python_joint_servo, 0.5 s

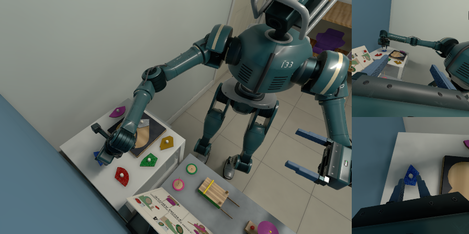R joints 76 35 -69 51 -143 97 95, 617 -460 939, 5 -58 -81, -100 -10 0, 32. L joints 43 30 -7 98 -57 89 -43, 435 135 1155, -15 -99 -7, -99 15 4, 110. Torso joints 379. Base. Camera 814 -81 1619, -56 -23 -79, -42 91 3
right.servo_j([1.333, 0.604, -1.206, 0.882, -2.491, 1.694, 1.651])
right.gripper.move(0.032)
left.servo_j([0.745, 0.529, -0.130, 1.702, -0.994, 1.551, -0.753])
left.gripper.move(0.110)
torso.move(0.379)
base.move(0.000, 0.000, 0.000)

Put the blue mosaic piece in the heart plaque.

right.servo_j([1.312, 0.601, -1.211, 0.804, -2.496, 1.614, 1.621])
